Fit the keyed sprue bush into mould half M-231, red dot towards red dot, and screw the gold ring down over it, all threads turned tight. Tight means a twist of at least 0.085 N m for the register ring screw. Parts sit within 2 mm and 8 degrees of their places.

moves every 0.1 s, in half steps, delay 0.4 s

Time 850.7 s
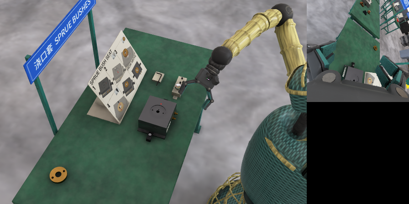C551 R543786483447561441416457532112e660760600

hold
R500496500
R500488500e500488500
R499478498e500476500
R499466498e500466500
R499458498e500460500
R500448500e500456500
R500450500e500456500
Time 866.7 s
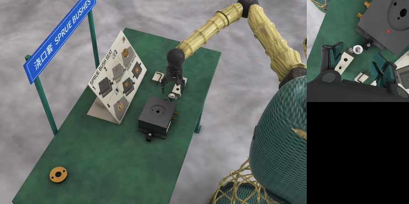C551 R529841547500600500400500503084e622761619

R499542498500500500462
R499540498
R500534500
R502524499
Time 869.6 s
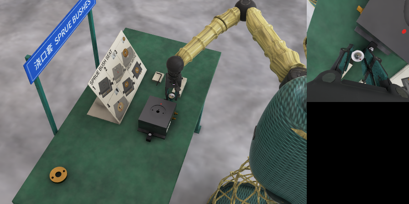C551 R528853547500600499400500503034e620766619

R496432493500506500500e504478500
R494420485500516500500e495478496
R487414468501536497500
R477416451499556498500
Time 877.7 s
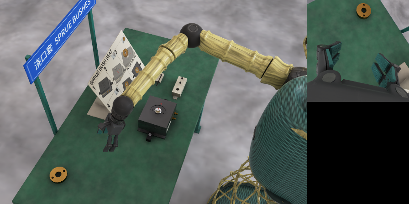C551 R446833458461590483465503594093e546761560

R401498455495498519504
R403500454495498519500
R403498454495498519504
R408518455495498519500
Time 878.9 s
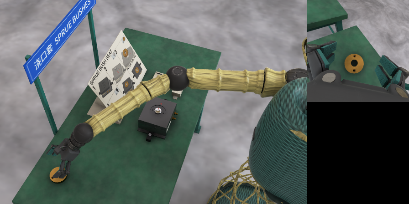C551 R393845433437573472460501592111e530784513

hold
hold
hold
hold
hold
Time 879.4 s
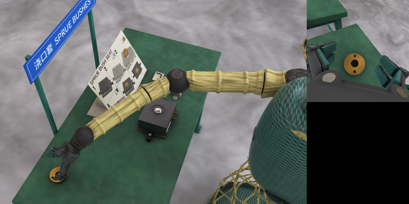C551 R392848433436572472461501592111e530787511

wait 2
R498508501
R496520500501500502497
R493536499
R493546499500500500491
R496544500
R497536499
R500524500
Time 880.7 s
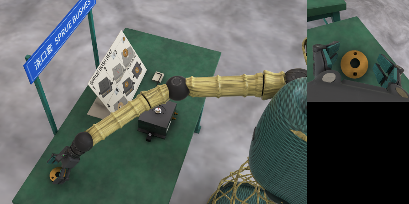C551 R391861433436572472460500592100e530794506

R500500500500500500460
R500500500500500500460
R500498500500500500460
R500500500500502500490
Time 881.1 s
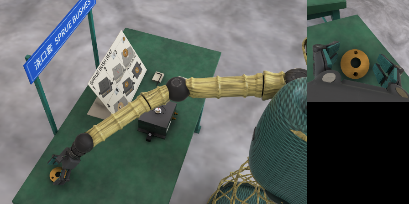C551 R391862433436572472461500592099e530795506

R500500500500502500490
R500500500500500500490
hold
hold
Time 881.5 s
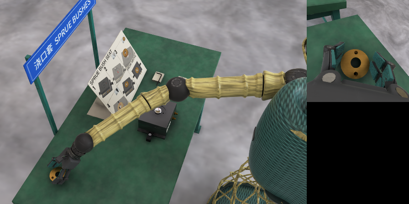C551 R391862433436572473461500592080e530795506

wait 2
R500488500
R501472502
R504444503
R509418504
R520402512502504499500
R532398521501508497500
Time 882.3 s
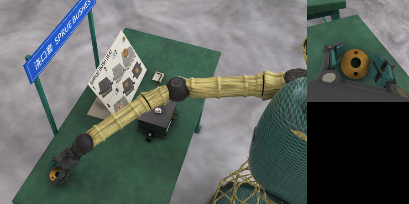C551 R391861433436572473461500592080e530795506

R547406535500510496500
R562418545500512496500
R575434552502516495500
R583450559501520493500e527448588
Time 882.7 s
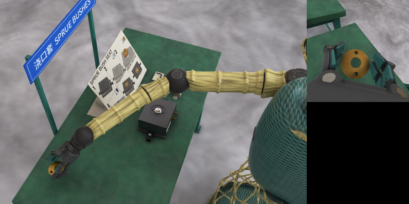C551 R394844435435572475463500593080e530780517

R587466561501520493500
R589474565501520493500
R592478565502522495500
R591476564502522495500
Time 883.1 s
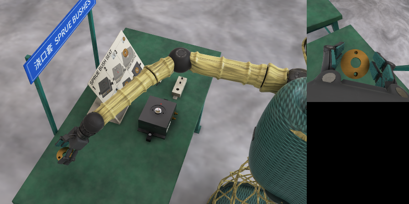C551 R405829443435573480472501596080e533769531

R591478564500522496500
R591482564500524496500
R592488565501524497500
R592492565503522498500e542486559
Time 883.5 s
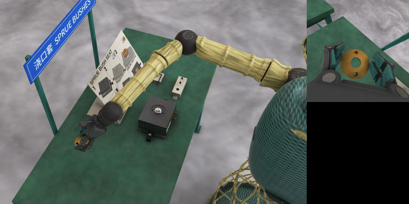C551 R427823459436576492489501599080e543758554

R592496565503522498500e545490560
R592502565502524499500
R591506564500524500500
R591512564501522502500
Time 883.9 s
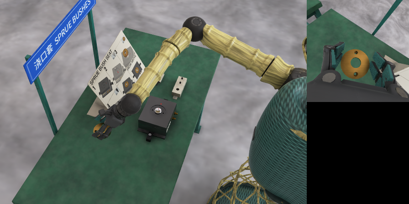C551 R447820473436577503506501600080e553753569

R591514564503522501500
R591516564503524501500
R591514564501524502500e548510549
R591516564502522503500
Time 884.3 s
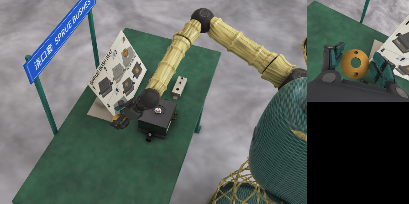C551 R466821487437577514523500597080e564752581

R591516564502522503500
R590516562502522503500
R579522554502520503500
R564530544502516503500
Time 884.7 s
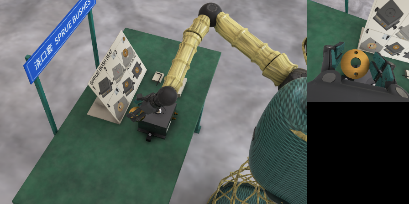C551 R486825501439575525539500592080e574754592

R540530526501510502500
R517526509
R504514500502502499500
hold
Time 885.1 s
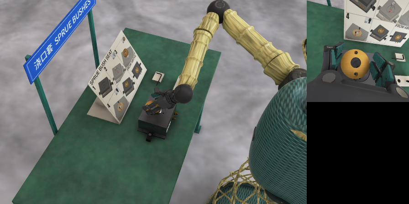C551 R504830513441573535551501586080e584757600

hold
hold
hold
hold
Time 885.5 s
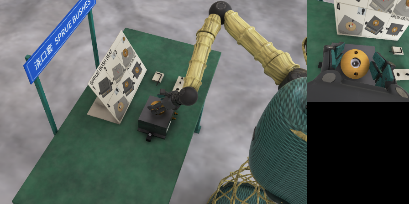C551 R507834516442572537554500584080e584759601

hold
hold
hold
hold
R500504500
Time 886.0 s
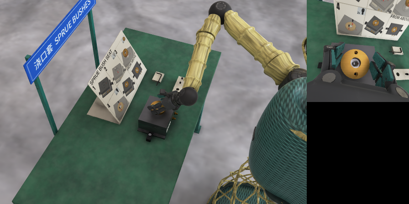C551 R507834516442572537554500584080e585759601

R500510500
R500514500
R500516500
R502514499
R502510499
R500506500
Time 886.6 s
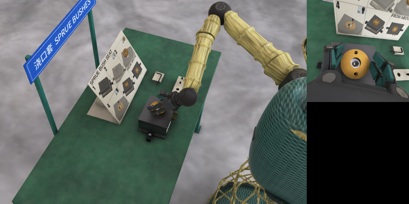C551 R507837516442572537554500584080e584760601

R500504500
R499502498
hold
R501500497
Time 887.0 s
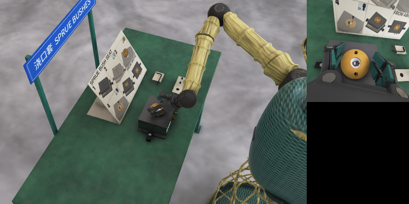C551 R507840516442572538554500584080e584761601

R503500496
R503500496500498500500
R503500498
hold
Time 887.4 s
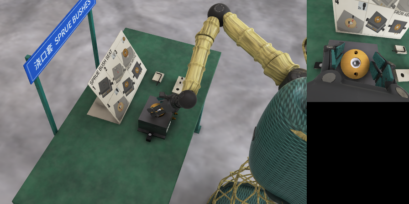C551 R507840516442572538554500584080e584762600

R502500499
R501498502
R501500502
R500502500e500508500
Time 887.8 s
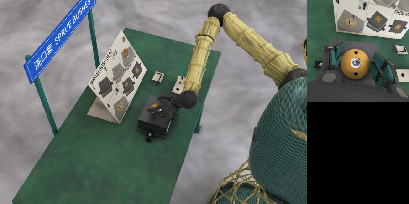C551 R507841516441572537554500584080e584762601

R499502498
hold
hold
R500504500500500500524
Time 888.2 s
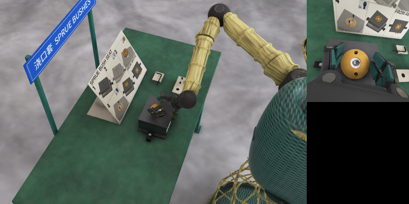C551 R507841516441572537554500584080e584763601

hold
hold
hold
R501498497
hold
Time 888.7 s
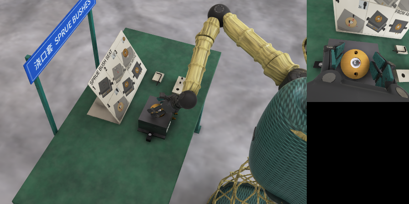C551 R507841516441572537554500584082e584763601

hold
hold
Re497490495
Re491464489
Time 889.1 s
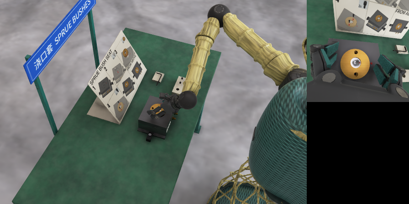C551 R507842516441572537554500584104e584763601

Re487446482
Re486440480
Re487442477
R500500500e486440476
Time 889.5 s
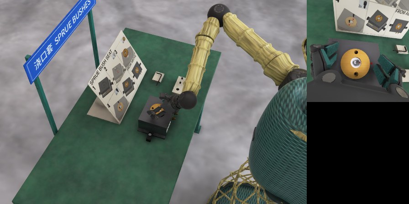C551 R507842516441572537554500584104e583760600

Re486440471
R500498500e487436468
Re487442468
Re488448470
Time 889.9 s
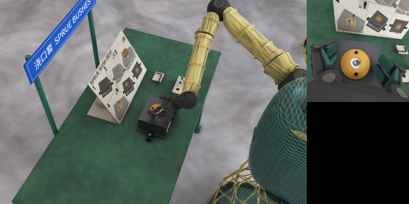C551 R507842516441572537554500584104e580747595

hold
hold
hold
R501490502
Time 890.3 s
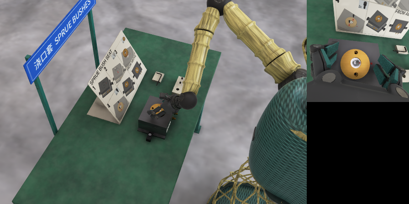C551 R507842516441572537553501585104e577735589

R503476501500502500497
R507460508496504497500
R514452520491506496491
R530466545480514493500
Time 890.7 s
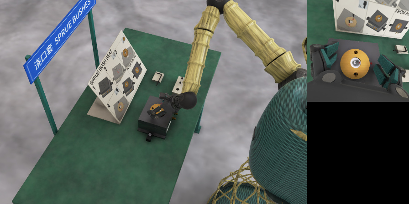C551 R507841516441572537554500584104e577734588

R543486568472524486491
R549500578468528484500
R549502578468528484490
R550504577469530481500
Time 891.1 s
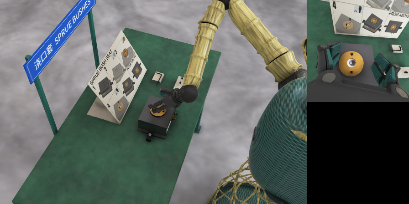C551 R511832521445576535559505581092e589729595

R550504577470532480491
R550504577472532479500
R551504579474532478491
R551504579477534479500
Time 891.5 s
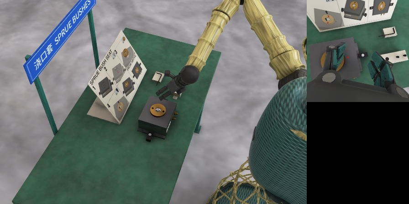C551 R521833538462589524576514564073e613734610

R550508577477534476491e578540525
R548522574480532477500
R544540570485530477500
R530554550490522483500
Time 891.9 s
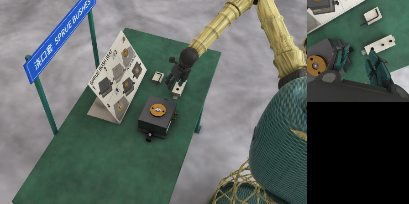C551 R533834556481597512591513540055e635741618

R517560527494512490500
R508548509499506494500
R504530503501502497497
R502514499
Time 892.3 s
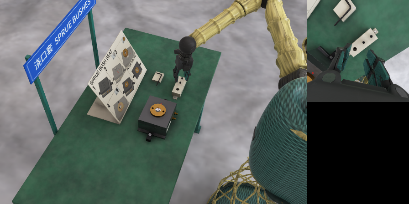C551 R541840569496600502598503521046e645748621

R499504498
hold
hold
hold
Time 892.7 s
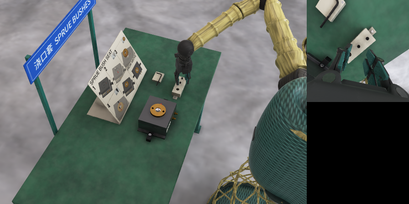C551 R543849571500600500599500517043e644751622

hold
hold
hold
hold
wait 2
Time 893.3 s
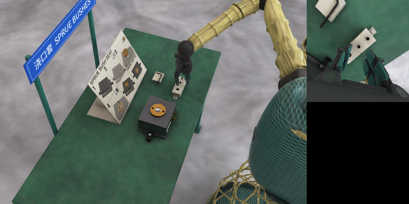C551 R543849571500600500599500517043e644751622

hold
R499506498500500500488
R499516498500500500475
R499524498
R499528498
R499520498
R500510500
hold
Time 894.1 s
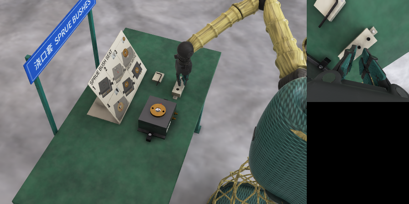C551 R543853571500600500599500517018e643752622

R502502499
R499500498500500500482
R499500498
hold
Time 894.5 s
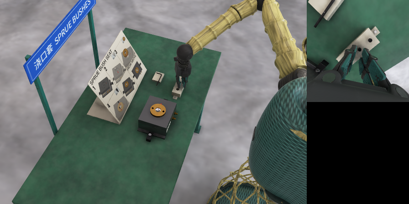C551 R543856571500600500599500517018e642752622

hold
hold
hold
R502488499
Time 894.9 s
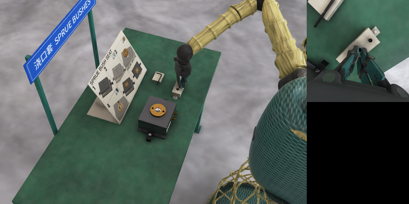C551 R543856571500600500599500517008e641752622

R501474497
R498454497
R496438493e513488499
R486422480e497480495
R475416464
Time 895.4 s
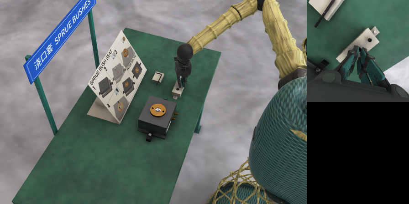C551 R543853571500600500599500517008e643752622

R461430444
R452450426
R444472417
R442488413
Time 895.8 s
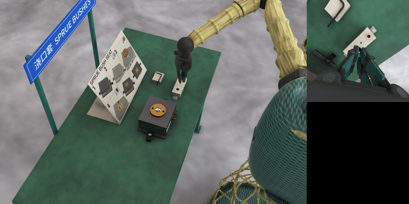C551 R540838567500600500599500517008e642747621

R442496413e404476464
R439496413
R442496413
R441498412
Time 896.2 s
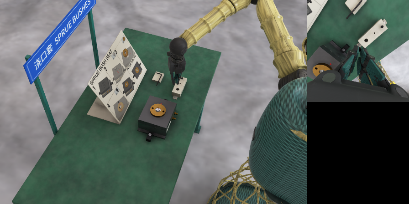C551 R528830550501600500599499517008e623737614

R441498412
R443498415e415492447
R449508425e425502453
R459518440e438506459
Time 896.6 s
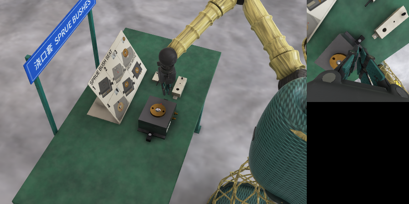C551 R517830534501600500599499517008e607733607

R476524465e461510476
R490522487
R499516498
hold
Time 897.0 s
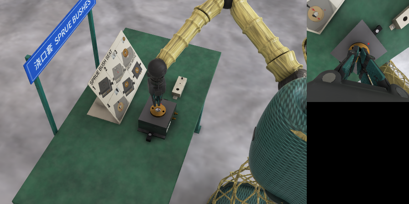C551 R504831515501600500599499517008e585731593

hold
hold
hold
hold
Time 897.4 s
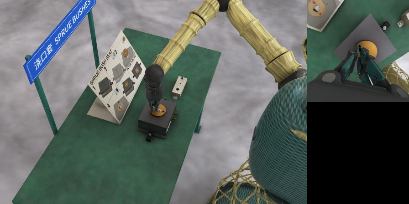C551 R503835513500600500599500517008e582732592

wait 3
R500506500
R499514498
R499516498
R499514498
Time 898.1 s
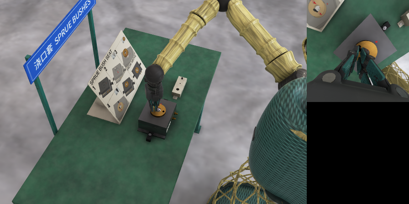C551 R503835513500600500599500517008e582732592

R502514499
R502512499
R500510500
R500510500
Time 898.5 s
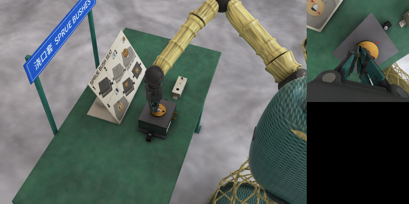C551 R503837513500600500599500517008e581733591

R500508500
hold
hold
R499500498
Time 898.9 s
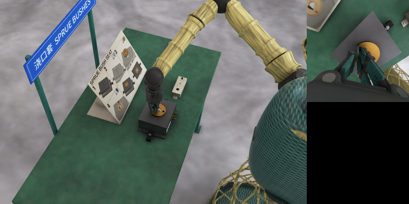C551 R503840513500600500599500517008e580735591

hold
hold
hold
R500500500500500500516
hold
